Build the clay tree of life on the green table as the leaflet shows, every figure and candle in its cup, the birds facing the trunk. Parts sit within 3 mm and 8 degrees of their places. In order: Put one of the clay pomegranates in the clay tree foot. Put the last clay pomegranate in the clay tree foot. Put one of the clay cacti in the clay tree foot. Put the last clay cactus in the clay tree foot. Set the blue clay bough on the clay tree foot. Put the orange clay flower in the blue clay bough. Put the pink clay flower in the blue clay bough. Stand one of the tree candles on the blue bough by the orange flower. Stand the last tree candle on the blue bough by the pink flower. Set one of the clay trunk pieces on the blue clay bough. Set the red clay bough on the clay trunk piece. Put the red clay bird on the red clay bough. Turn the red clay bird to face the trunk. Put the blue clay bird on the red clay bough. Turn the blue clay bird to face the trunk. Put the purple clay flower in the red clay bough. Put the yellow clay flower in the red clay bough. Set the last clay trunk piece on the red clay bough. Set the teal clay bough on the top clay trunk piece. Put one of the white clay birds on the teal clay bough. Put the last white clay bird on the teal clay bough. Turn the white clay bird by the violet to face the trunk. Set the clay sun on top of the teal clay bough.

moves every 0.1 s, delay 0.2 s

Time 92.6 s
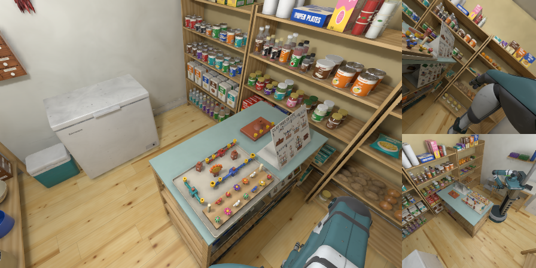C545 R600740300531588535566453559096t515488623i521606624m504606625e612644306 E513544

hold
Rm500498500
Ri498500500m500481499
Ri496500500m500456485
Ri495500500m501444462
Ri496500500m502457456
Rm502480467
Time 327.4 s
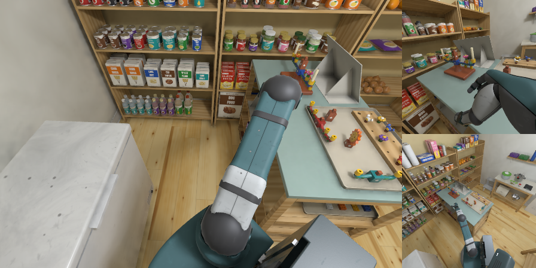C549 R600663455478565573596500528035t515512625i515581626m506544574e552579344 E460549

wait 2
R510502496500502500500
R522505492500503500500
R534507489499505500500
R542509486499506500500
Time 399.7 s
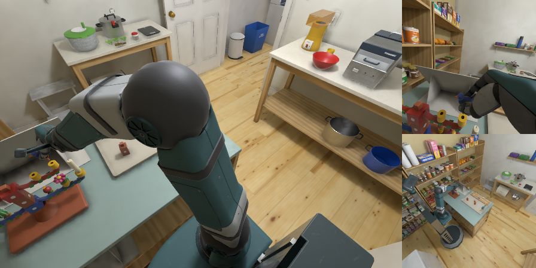C549 R379625333443580482447481583007t516531625i515562626m507544563e494542290 E460549

hold
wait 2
R502502499502499499500
R503505497503498498500
R502506498502498499500t499508498
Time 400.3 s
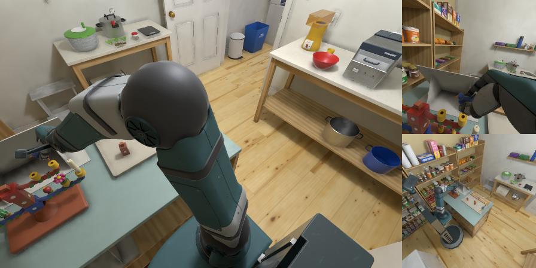C549 R379626333443580482447481582007t516531625i515562626m507544563e494542291 E460549

R500506500
R498506502
R497506502
R499505502500500500500
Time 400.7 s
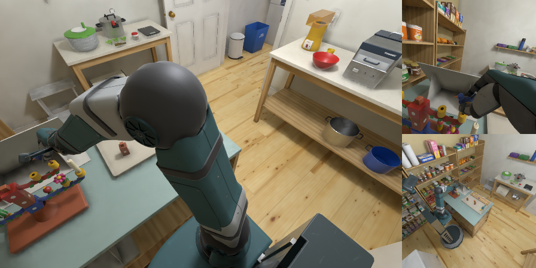C549 R380628333445582483445479581007t515531625i515562626m507544563e493542291 E460549

R500505501
R501504500
R501503499
hold
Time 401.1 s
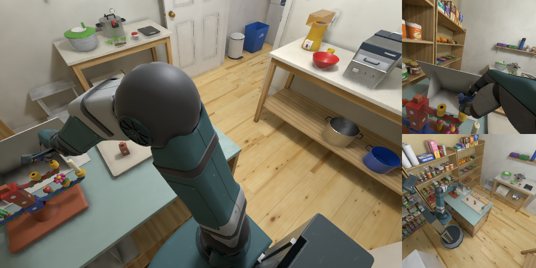C549 R379630333445582483445479581007t515531625i515562626m507544563e491543292 E460549

R500500500
hold
hold
hold
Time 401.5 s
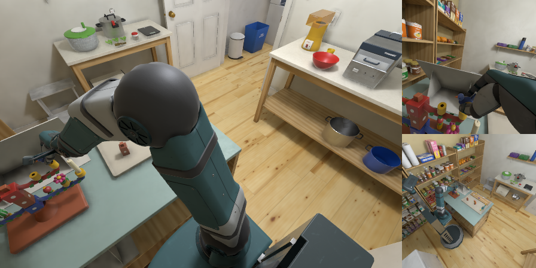C549 R379631333445582483445479581007t515531625i515562626m507544563e491543292 E460549

R500503500
R500506500
R500506500
R500504500
hold
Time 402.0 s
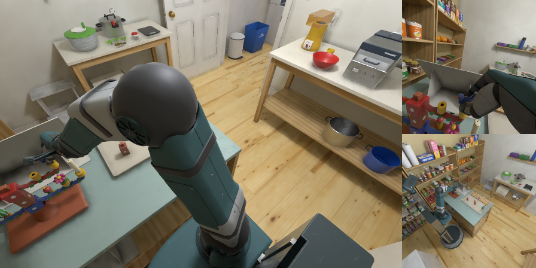C549 R379632333445582483445479581007t515531625i515562626m507544563e490544292 E460549

hold
hold
Rt500504499i501496499
Rt501500500i500499500
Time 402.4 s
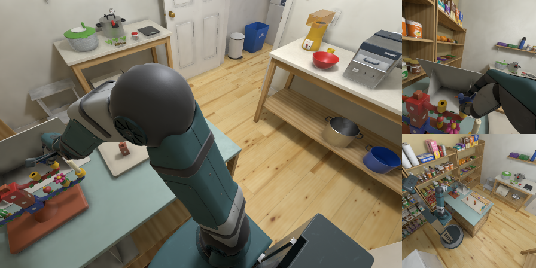C549 R379634333445582483445479581007t515531625i515562626m507544563e489544292 E460549

Rt500498500i500502500
Rt500496500i500504500
Rt500491500i500510500m500500502
Ri500509500m500499505
Rt500495500i500505500m499500506
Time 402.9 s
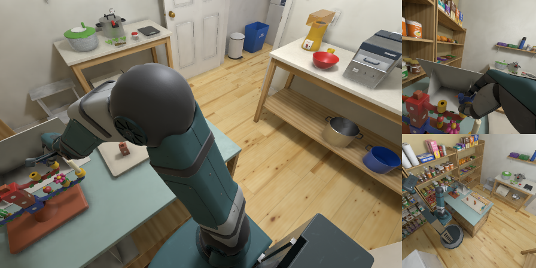C549 R379634333445582483445479581010t515529625i515564626m507544564e489544292 E460549

Rm499500506
Rm500500506
Rm500500502
R500499501500499496500m500500502
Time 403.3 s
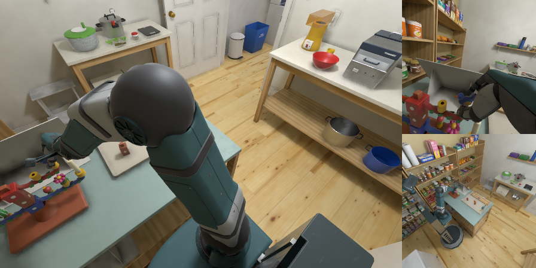C549 R379634333445582483445479581021t515522625i515572626m506544569e489544292 E460549

R498499501500497490500m500500502
R497498501500495484500m500500502
R496498500500492478500
R495498501499489474500
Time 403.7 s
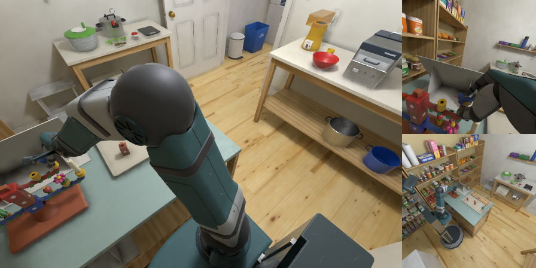C549 R379634333450585482442483580021t515522625i516572626m506544573e489544292 E460549

R494498501498488472500
R494498501497487471500
R494499501496485472500m500500501
R493501501495485473500
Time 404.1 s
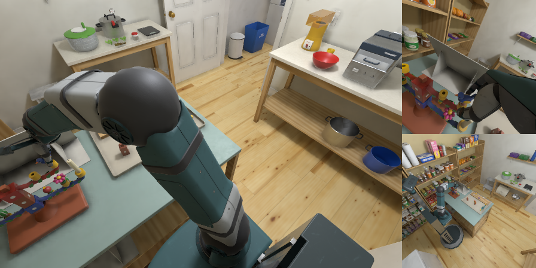C549 R379633333486596477429507571021t515522625i516572626m506544574e483547295 E460549

R493502501494485475500
R494502501494487478500
R496501501494489482500
R497501500495492486500
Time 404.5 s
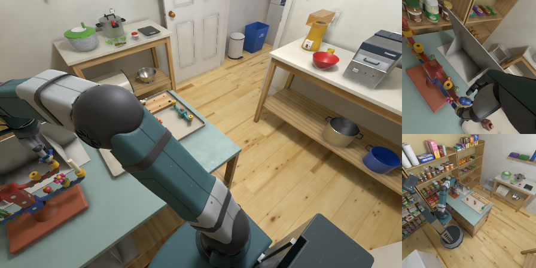C549 R378633334529591472425540553021t515522625i516572626m506544574e467558302 E460549

R498501500496494491500
R499500500498497495500
R500500500499499498500
hold
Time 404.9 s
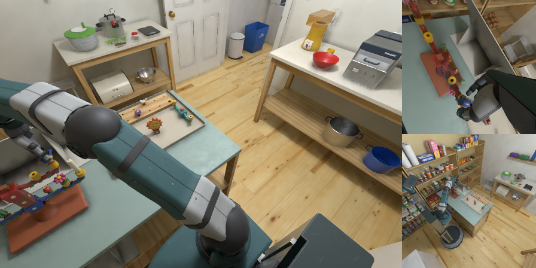C549 R377633334551581471429559540021t515522625i516572626m506544574e455572306 E460549

hold
hold
Rt500506500i500493500
hold
Rt500506500i500493500
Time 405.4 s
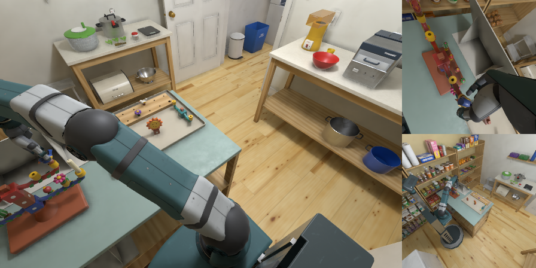C549 R377633334553580471430560539021t515522625i516572626m506544574e454574307 E460549

Rt500506500i500493500
Rt500505500i500493500
Rt500505500i500493500
Rt500503499i500495499m500500499
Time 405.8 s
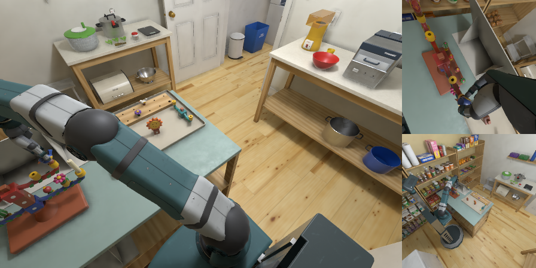C549 R377633334553580471430560539010t515528625i516564626m506544574e454574307 E460549

Rt500505498i501494498m500500497
hold
Rt500510498i501492498m500500497
Rt500509498m500500497
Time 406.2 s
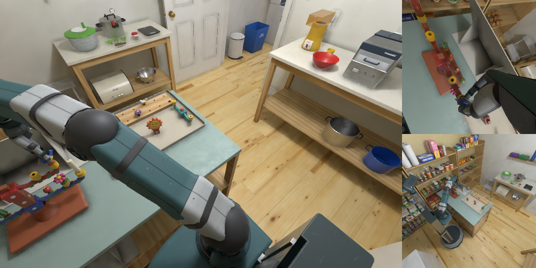C549 R377633334553580471430560539007t515529625i515560626m506544573e454574307 E460549

hold
Rm500500497
R501500500500505500500
R502500501500515500500
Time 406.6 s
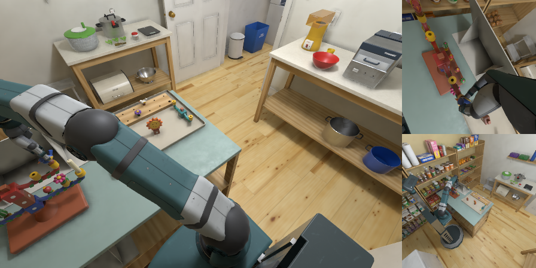C549 R377633334553580471430560539006t515530625i515560626m506544570e454574307 E460549

R503500503500524500500
R504499504500531500500
R504499503500531500500
R504500502500528500500
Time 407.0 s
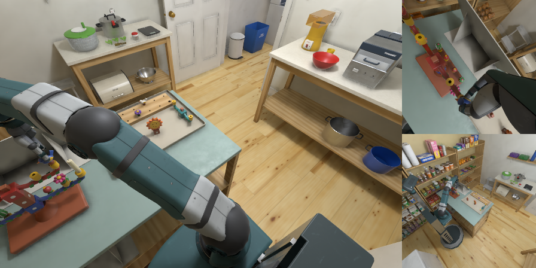C549 R377633334546580461439560552006t515530625i515560626m507544568e455572307 E460549

R502500502500520500500
R501500501500510500500
hold
hold
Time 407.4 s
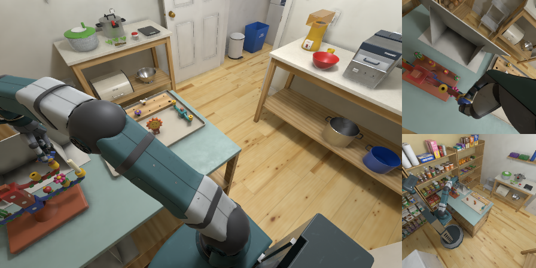C549 R378633335527580446464560571006t515531625i515560626m507544568e458568307 E460549

Rt501507499i501493498
hold
hold
Rt501504499i501497499
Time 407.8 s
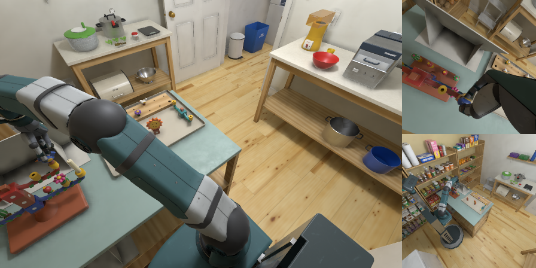C549 R378633335526580446465560572006t515530625i515560626m507544568e458568307 E460549

Rt500500499i500501500
Rt500498500i500502500
Rt500496500i499504500
Rt500490500i499512499m500500502
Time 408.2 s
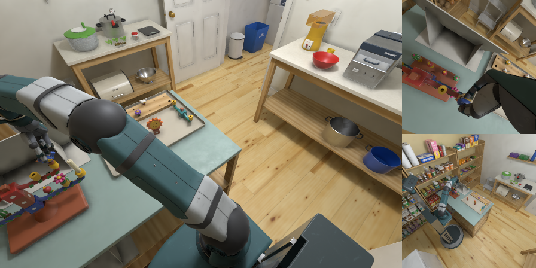C549 R378633335526580446465560572008t515529625i516561626m507544568e458568307 E460549

Rt500478499i499523499
Rt500485499i500518499m500500502
Rt500492499m500500502
Ri500502500m500500504
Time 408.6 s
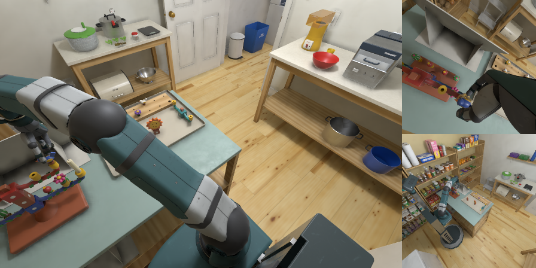C549 R378633335526580446465560572030t515515625i515577626m507544570e458568307 E460549

hold
R500495500i500499500
R500486500
R503482507500501501500
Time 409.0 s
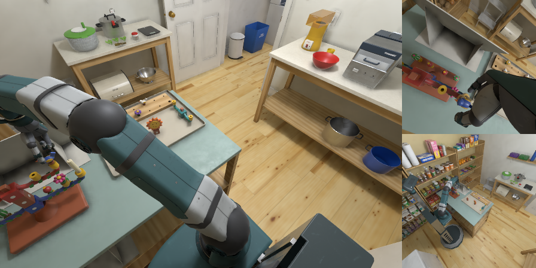C549 R378633335526580446465560572036t515512624i515582626m507544573e458568307 E460549

R507486518501503503500m500500501
R511495532502504505500
R515507542503505506500
R516516546504506507500
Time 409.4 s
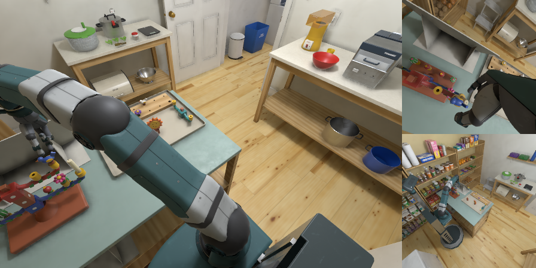C549 R379627340522581446466558574036t515512624i515581625m507544574e460567308 E460549

R517520547505506507500
R517521547505505507500
R517521547505505507500
R517522547506505506500
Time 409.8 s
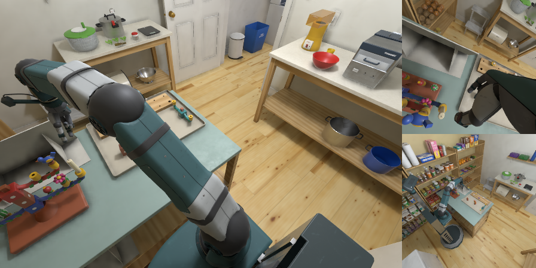C549 R386634359510586450467550580036t515512624i515581625m507544575e466564313 E460549

R517523547506505506500
R517523547506505506500
R517523547506505506500
R517522547507505506500
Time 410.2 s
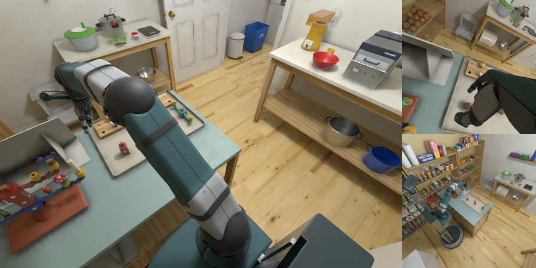C549 R392643379499590457469541586036t515512624i515581625m507544575e470565320 E460549

R517523547507505505500
R517523547507504505500
R517523547507504505500
R517522547508504505500
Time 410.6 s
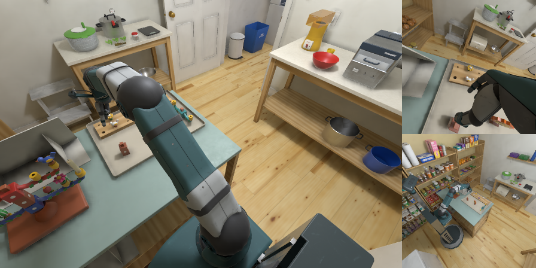C549 R398653399490593465473531591036t515512624i515581625m507544575e472569328 E460549

R517523547508504504500
R516523546508504504500
R516523547508503504500
R516523546508503503500
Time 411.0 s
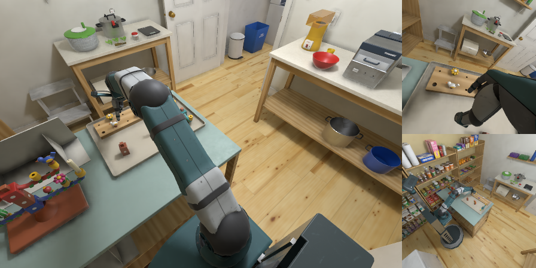C549 R405662419482595476476519595036t515512624i515581625m507544575e474577336 E460549

R516524546508503503500
R514522542508503503500
R512519535507502503500
R510515527506502502500
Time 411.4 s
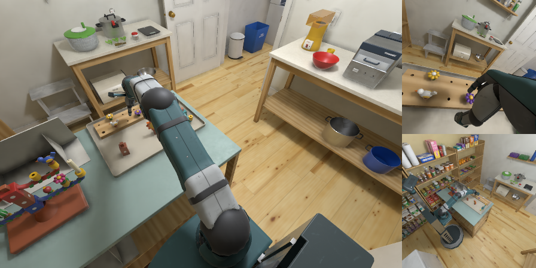C549 R410671436478597486479509597036t515512624i515581625m507544575e476588345 E460549

R507511519
R505508512502501501500
R503506506
R501505503
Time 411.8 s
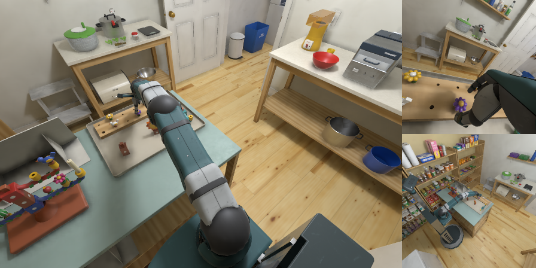C549 R414678449475597494482501598036t515512624i515581625m507544575e477599351 E460549

R500504501501500500500
hold
hold
R500500500
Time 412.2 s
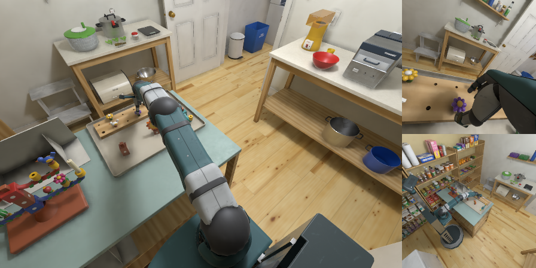C549 R415680450475597495482500598036t515512624i515581625m507544575e477601351 E460549

hold
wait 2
R498506499
R497512499
R496514500500499500500
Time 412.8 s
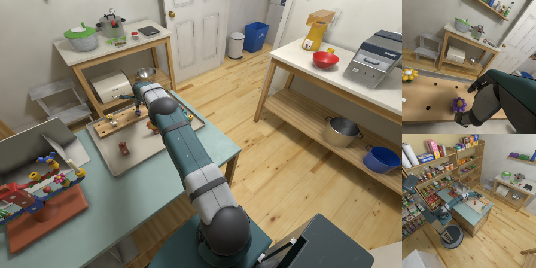C549 R415680450474597496482500598036t515512624i515581625m507544575e477601352 E460549

R497512500
R498508500
R499506499
hold
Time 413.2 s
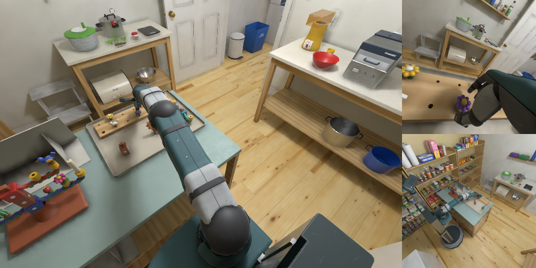C549 R413685450475597495482500598036t515512624i515581625m507544575e476605352 E460549

hold
hold
Rt500505500i500495500
hold
Rt500505500i500495500
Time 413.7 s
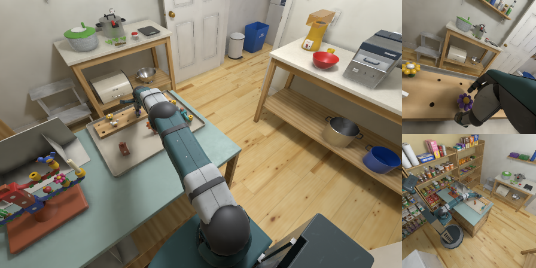C549 R413687449475597495481500598036t515512624i515581625m507544575e476606352 E460549

Rt500504500i500495500
Rt500504500i500495500
Ri500495500
Rt500503500i500495500
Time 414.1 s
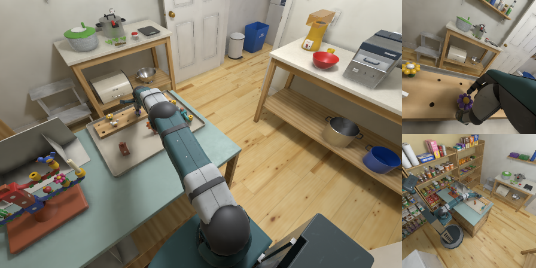C549 R413687449475597495481500598028t515517624i515576625m507544575e476606352 E460549

Rt500503500i500495500
Rt500501500i500498500
Rt500505500i501495499m500500498
Rt500507499i501494498m500500497
Rt500509499i501492499
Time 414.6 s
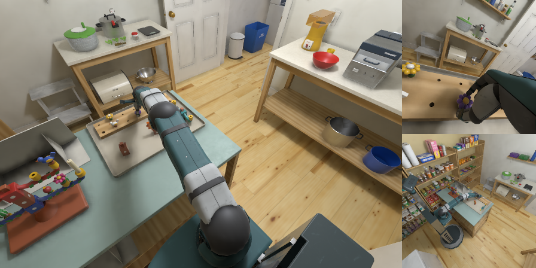C549 R413687449475597495481500598023t515519624i515571626m507544574e476606352 E460549

R500497500m500500497
R500490500m500500497
R499482499t501507499i501492498m500500497
R498477496m500500497
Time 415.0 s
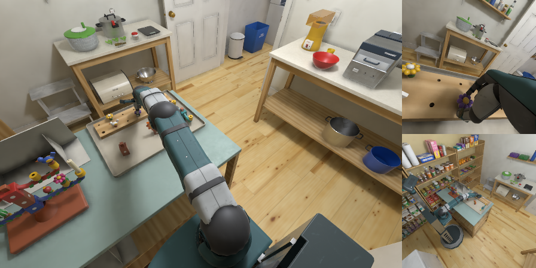C549 R413686449475597495481500598022t515520624i515571626m507544571e476606352 E460549

R494474489500498500500
R490475479500497500500m500500497
R485476469500496500500
R481477462500495500500m500500497
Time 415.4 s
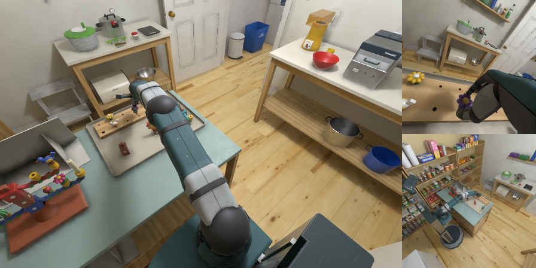C549 R411676446474597495480500598022t516520624i515570625m507544568e476599350 E460549

R478478458499494499500
R477480456499493499500
R477481455500493500500
R477482455500493500500
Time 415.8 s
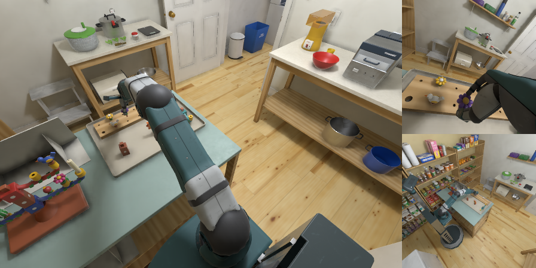C549 R403667430475597493472500596022t516520624i515570625m507544564e475584342 E460549

R476482454499493500500
R476483455499493499500
R476483455499492499500
R476482454500492500500
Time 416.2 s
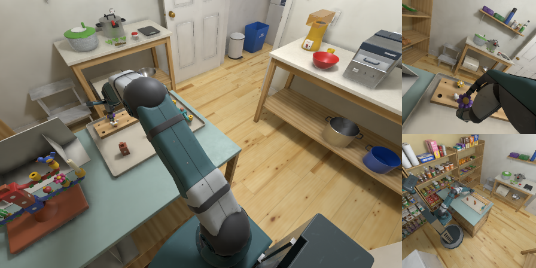C549 R395660414475597491464499593022t516520624i515570625m507544564e473572332 E460549

R476482454500492500500
R476482454499492500500
R476483454499492500500
R476482454500492500500
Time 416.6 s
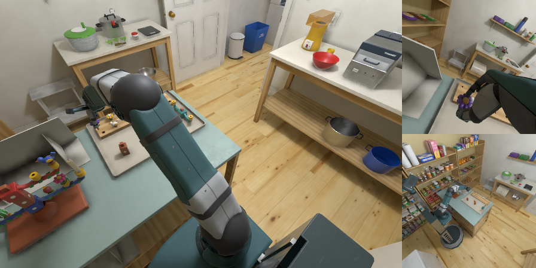C549 R385652392477597488452499588022t516520624i515570625m507544564e472565322 E460549

R477482454500492500500
R477482454499492500500
R476483454499492500500
R476483454500491500500
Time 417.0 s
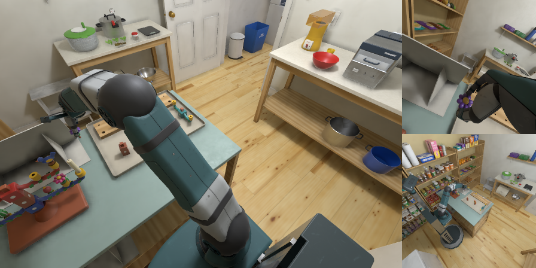C549 R376645376478597486443499582022t516520624i515570625m507544564e472560313 E460549

R476482454500491500500
R477482454500491500500
R477483454499492500500
R476482453499492500500
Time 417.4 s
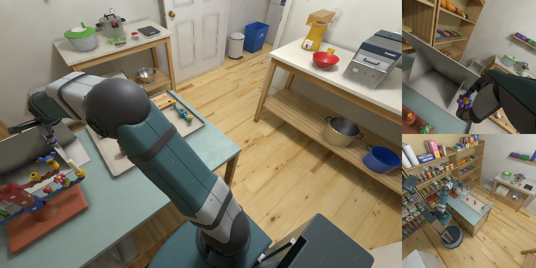C549 R365637355481597483432500573022t516520624i515570625m507544564e471557306 E460549

R476482453500491500500
R477482454500491500500
R477483454500492500500
R477484453499492500500
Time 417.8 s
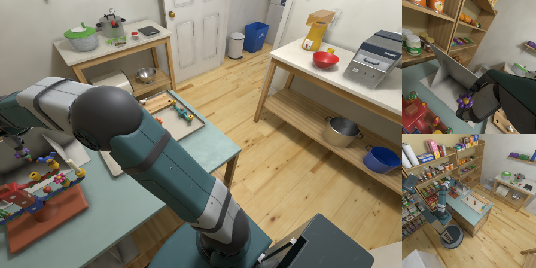C549 R357630338483597481425500566022t516520624i515570625m507544564e469556300 E460549

R477484453499492500500
R477485453500492500500
R478489456500492500500
R480495461500493501500
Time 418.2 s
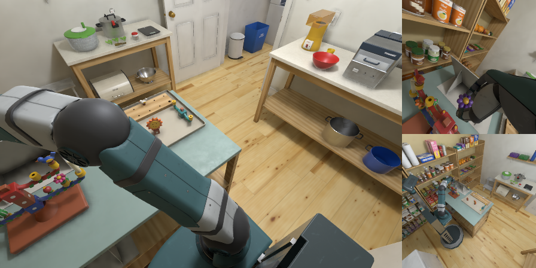C549 R347623317486597478416500555022t516520624i515570625m507544564e465557294 E460549

R486503471500495501500
R493510485
R498513495
R500511499
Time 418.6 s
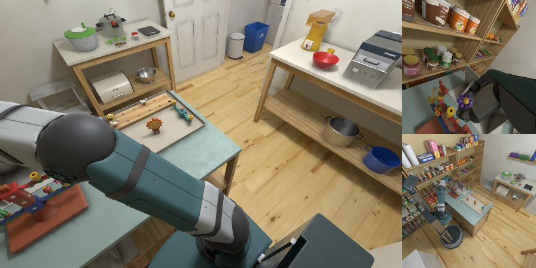C549 R340622303488597478412500547022t516520624i515570625m507544564e460561290 E460549

R501507499
R500504499
R500502500
hold
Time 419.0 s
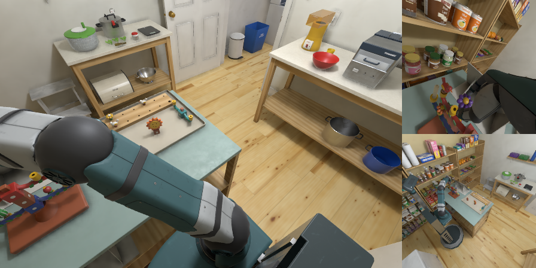C549 R339626302488597477412500547022t516520624i515570625m507544564e459562289 E460549

R501501500
hold
hold
hold
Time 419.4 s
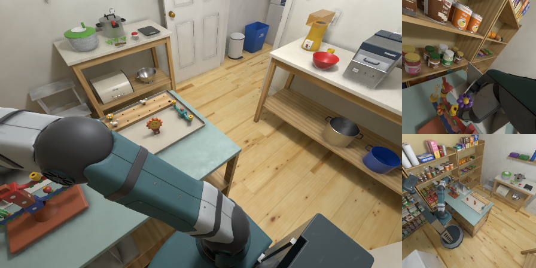C549 R339627302488597477412500547022t516520624i515570625m507544564e459562289 E460549

R499501496500500499500
R498504492499499498500
R498506494500499498500
R499505498
R499505501
